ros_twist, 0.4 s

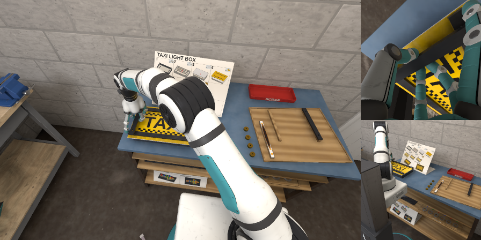R 528 490 87, 2 0 -100, 0 -100 0, 19, tips 0 -19 147, 89 -29 145, 10 13 147, -10 13 146, -89 -29 145. Base. Head 8 53. Camera 16 200 796, 59 8 -80, 14 -99 0

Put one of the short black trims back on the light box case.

twist: {linear: {x: -0.003, y: -0.001, z: -0.010}, angular: {x: 0.00, y: 0.00, z: 0.00}}
gripper: {position: 0.004}
thumb: {thumb_x: 0.000, thumb_y: 0.002, thumb_z: -0.001}
index: {index_x: 0.000, index_y: 0.000, index_z: 0.000}
middle: {middle_x: 0.000, middle_y: 0.000, middle_z: 0.000}
ring: {ring_x: 0.000, ring_y: 0.000, ring_z: 0.000}
little: {little_x: 0.000, little_y: 0.000, little_z: 0.000}
cmd_vel: {linear: {x: 0.000, y: 0.000}, angular: {z: 0.000}}
head: {pan: 0.00, tilt: 0.00}
